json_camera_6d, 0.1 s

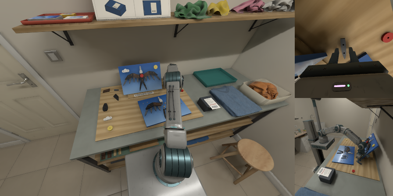R 217 -107 1021, 0 69 73, 95 22 -20, 32. Base. Head -14 47. Camera 1543, 0 -68 -73
{"arm": {"position": [0.217, -0.107, 1.021], "rotation": [0.297, -0.692, 0.657, 0.955, 0.217, -0.204], "gripper": 0.032}, "base": [0.000, 0.000, 0.000], "head": [-0.253, 0.821]}

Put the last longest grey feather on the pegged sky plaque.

{"arm": {"position": [0.217, -0.099, 1.030], "rotation": [0.297, -0.692, 0.658, 0.955, 0.217, -0.203], "gripper": 0.032}, "base": [0.000, 0.000, 0.000], "head": [-0.252, 0.822]}
